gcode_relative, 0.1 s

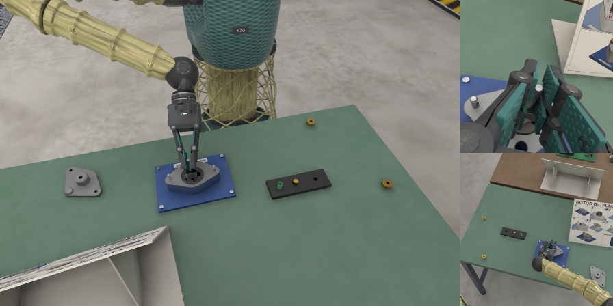R 738 -203 108, 84 -2 -55, -2 -100 0, 9. Camera 1170 -133 664, -63 5 -78, 11 99 -2

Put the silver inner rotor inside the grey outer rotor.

G91 G1 X0.0 Y0.1 Z-2.0 A0.0 B0.0 C-0.5 S0.1
